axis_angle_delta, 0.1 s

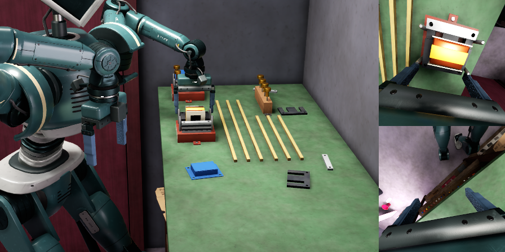R 291 -198 1051, 0 0 -100, 0 100 0, 110. L 166 512 874, 0 0 -100, -86 -51 0, 107. Base. Camera 986 -1203 1623, -40 83 -39, 90 44 0

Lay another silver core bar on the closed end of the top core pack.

right position: 0.0 0.0 0.0
left position: 0.2 0.4 2.3; rotation: 0.34 0.29 -0.89 1.1
base: 0.0 0.0 0.0
